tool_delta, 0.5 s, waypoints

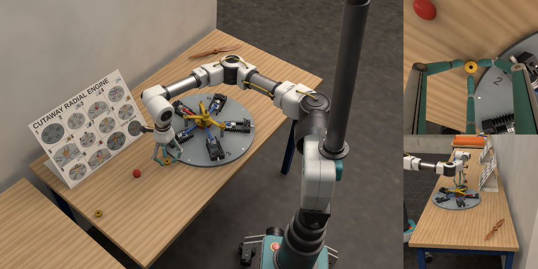R -150 1322 1008, 0 100 0, 65 0 76, 35, tips 0 -24 200, 21 12 199, -21 12 199. Base. Camera 1346, 0 76 65, 100 1 0

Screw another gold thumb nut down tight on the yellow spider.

R500500510500500500499t500502500i499500500m501500500 B500500500
